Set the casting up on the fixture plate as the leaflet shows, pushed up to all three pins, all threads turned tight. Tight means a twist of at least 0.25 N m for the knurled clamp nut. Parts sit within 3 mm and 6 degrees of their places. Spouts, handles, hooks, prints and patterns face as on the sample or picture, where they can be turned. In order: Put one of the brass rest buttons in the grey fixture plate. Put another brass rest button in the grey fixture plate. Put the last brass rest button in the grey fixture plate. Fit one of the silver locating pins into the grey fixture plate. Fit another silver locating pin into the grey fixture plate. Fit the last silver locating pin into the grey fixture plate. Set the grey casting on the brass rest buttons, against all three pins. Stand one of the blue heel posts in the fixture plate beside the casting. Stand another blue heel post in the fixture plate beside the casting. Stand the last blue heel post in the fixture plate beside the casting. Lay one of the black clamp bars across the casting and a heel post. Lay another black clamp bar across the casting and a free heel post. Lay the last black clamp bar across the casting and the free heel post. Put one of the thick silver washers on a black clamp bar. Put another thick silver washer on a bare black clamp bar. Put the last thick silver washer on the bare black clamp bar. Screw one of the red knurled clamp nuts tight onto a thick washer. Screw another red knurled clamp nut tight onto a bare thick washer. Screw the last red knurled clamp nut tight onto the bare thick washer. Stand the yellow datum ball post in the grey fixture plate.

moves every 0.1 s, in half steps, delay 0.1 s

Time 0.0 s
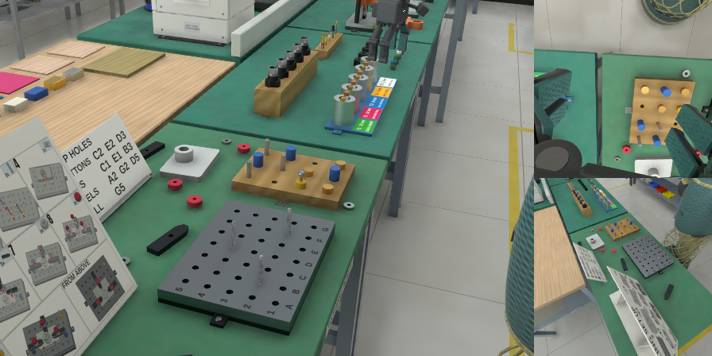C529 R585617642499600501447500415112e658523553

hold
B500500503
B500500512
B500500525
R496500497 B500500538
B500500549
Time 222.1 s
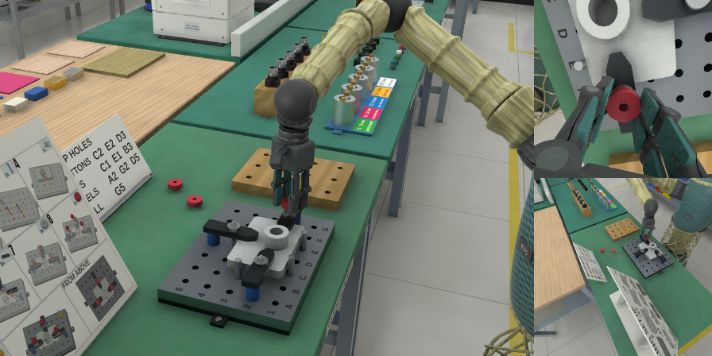C529 R522670545500600500432500573034e584589646

R502500500500584500500
R500498500502602500500e508470487
R500498500502606500500
R500498500502606500500e511464481
R500498500502606500500
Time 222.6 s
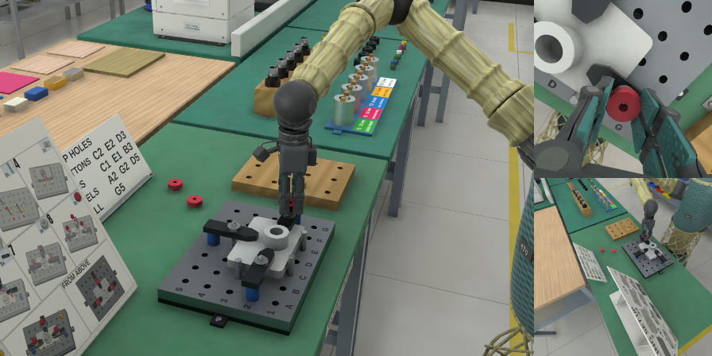C529 R522671545500600499507501600034e585584643

R502498500502608500500e512460478
R502498500504608501500
R502498500502606500500e513458472
R502498500504606501500
R502498502504606499500e514454464
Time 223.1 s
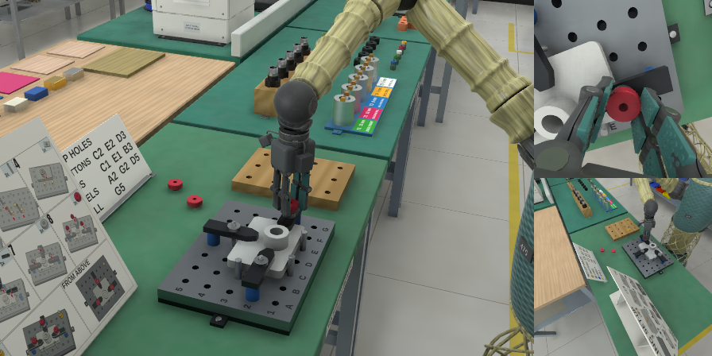C529 R522671545500600499588501548034e589573638

R502498502502606498500
R504498503502608498500e517450458
R504498501502606498500
R504498501502606498500e516448448
R504498501502608498500
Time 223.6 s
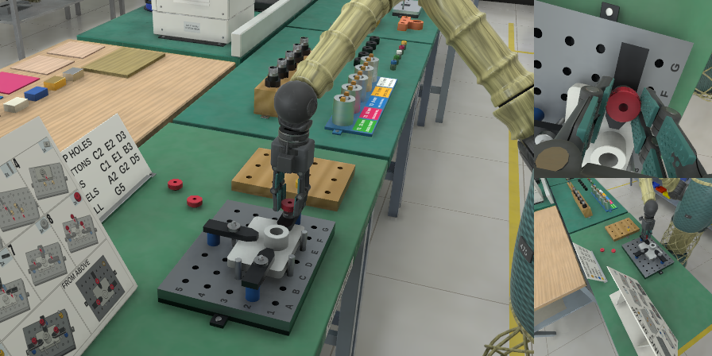C529 R521671545499600499588500453034e593560627

R504498501502606498500e520448438
R506498501503606496500
R506500501503608496500e520450426
R506500501502608498500
R506500501502606498500e521454416
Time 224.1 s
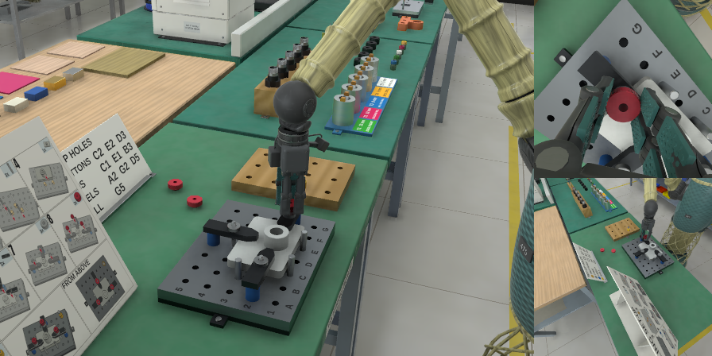C529 R521671545499600499508499400034e598547610

R506500501502606498500
R506500501502606498500e521462408
R504500499502606498500
R504500499502608498500e520472402
R504500499502606498500
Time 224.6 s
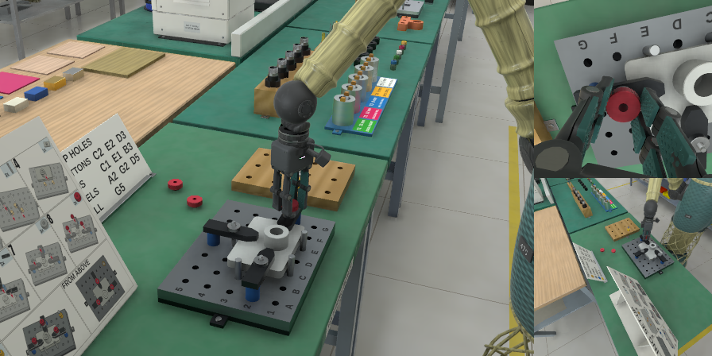C529 R521671545499600499420499439033e604536587

R504500499502606498500
R504500499503600496500e515488403
R504500499503562496500
hold
hold
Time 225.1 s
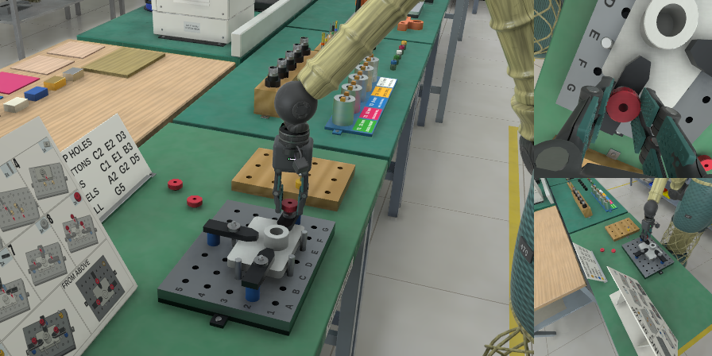C529 R521671545499600500401499513033e609532565

hold
R502500498500508498510
R500500498500506498500
R500500498500464498500
R500500498500418498500e484510574
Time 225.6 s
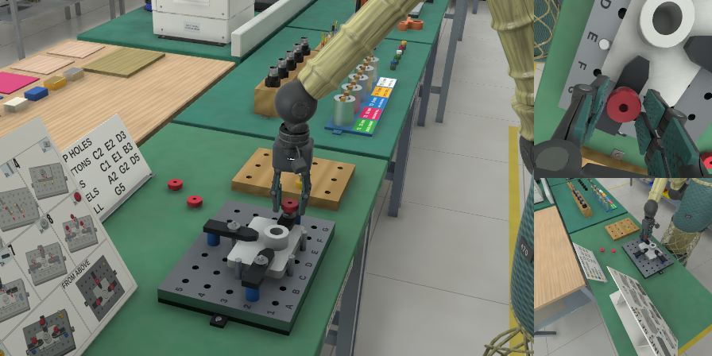C529 R521670545499600500401499513044e609532563

R500500502500396498500
R500500502500392500500e478520600
R500500498498392500500
R500500498498394500500
R500500500500394498500e477536592
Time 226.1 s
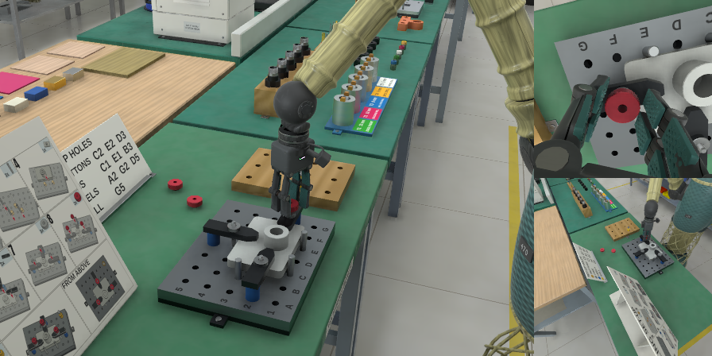C529 R521670545500600500434500425044e604536587

R500498500500394500500
R500500500498392500500
R500500498498392500500e477548583
R500500498498392500500
R500500500500392500500e477554571
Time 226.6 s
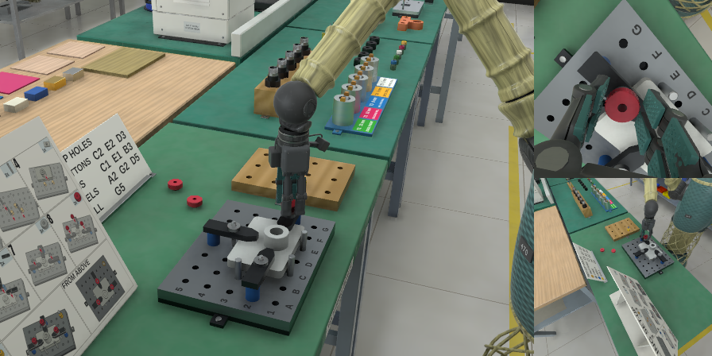C529 R521670545500600500528500404044e598547610

R500500500500392498500
R500500498500394498500
R500500498498394500500e481552554
R502500498498392500500
R502500500498392500500e483552546
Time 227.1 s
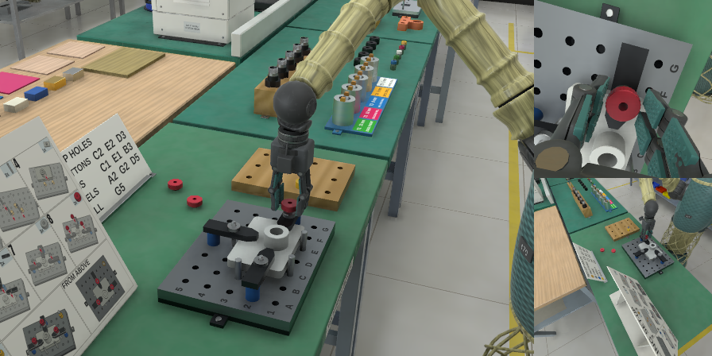C529 R521670545500600500596500472044e592561627

R500500498500392500500
R498500498500394500500e484548536
R500500498500392498500
R500500500498392498500e485546530
R500500500498394500500
